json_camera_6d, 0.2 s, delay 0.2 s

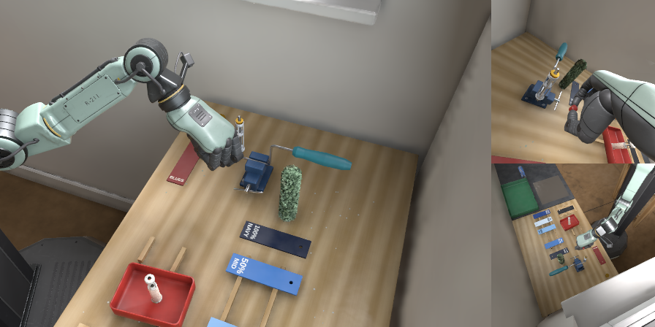R -60 -5 971, 4 66 75, 84 38 -38, 3, tips 22 39 128, 24 69 131, 8 54 76, -13 50 68. Base. Camera 859, -1 -64 -76
{"arm": {"position": [-0.060, -0.005, 0.971], "rotation": [0.537, -0.648, 0.540, 0.843, 0.385, -0.377], "gripper": 0.003, "thumb": [0.022, 0.039, 0.128], "index": [0.024, 0.069, 0.131], "middle": [0.008, 0.054, 0.076], "ring": [-0.013, 0.050, 0.068]}, "base": [0.000, 0.000, 0.000]}

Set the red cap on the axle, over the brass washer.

{"arm": {"position": [-0.028, -0.081, 0.940], "rotation": [0.452, -0.684, 0.573, 0.890, 0.303, -0.340], "gripper": 0.000, "thumb": [0.023, 0.043, 0.126], "index": [0.025, 0.065, 0.128], "middle": [0.008, 0.053, 0.077], "ring": [-0.013, 0.052, 0.068]}, "base": [0.000, 0.000, 0.000]}
